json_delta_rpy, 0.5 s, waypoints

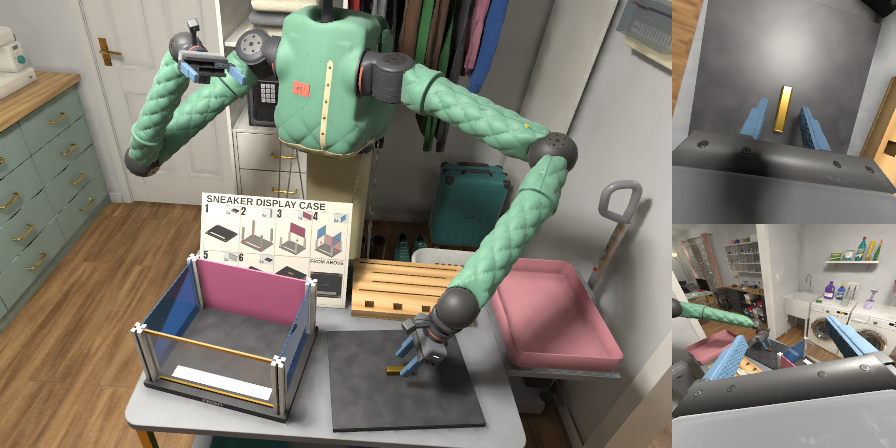R 575 -62 1402, 55 83 -7, 83 -52 20, 110. L 780 524 879, 18 -39 -90, -90 -43 1, 44. Base. Camera 1466 571 1767, -76 -27 -59, -37 93 5

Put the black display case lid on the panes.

{"right": {"position": {"x": 0.5, "y": 0.1, "z": -0.2}}, "left": {"position": {"x": 1.6, "y": -3.8, "z": -25.6}, "rotation": {"roll": 0.1, "pitch": -0.2, "yaw": -0.2}}}
